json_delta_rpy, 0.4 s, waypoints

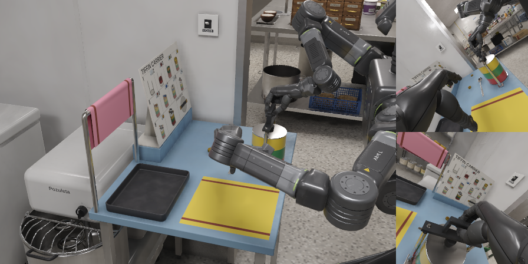R 383 -39 1036, 36 3 -93, 90 -25 35, 0, tips 16 44 122, 24 54 125, 5 49 123, -10 44 56, -22 42 51. L 449 249 1029, 9 -49 -86, -15 85 -50, 96, tips 15 12 123, 21 -106 124, 4 -106 125, -13 -107 122, -28 -104 102. Base. Camera 234 1314 1642, 26 -85 -45, -96 -29 0

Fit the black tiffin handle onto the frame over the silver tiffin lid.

{"right": {"position": {"x": 0.2, "y": 0.0, "z": -9.2}, "thumb": {"thumb_x": 0.9, "thumb_y": 7.8, "thumb_z": -3.0}, "index": {"index_x": -1.2, "index_y": -2.3, "index_z": -0.3}, "middle": {"middle_x": 0.0, "middle_y": -5.0, "middle_z": -3.0}, "ring": {"ring_x": -0.1, "ring_y": 0.2, "ring_z": -0.2}, "little": {"little_x": 0.7, "little_y": -0.8, "little_z": 0.6}}, "left": {"position": {"x": 0.1, "y": -0.2, "z": 0.0}}}
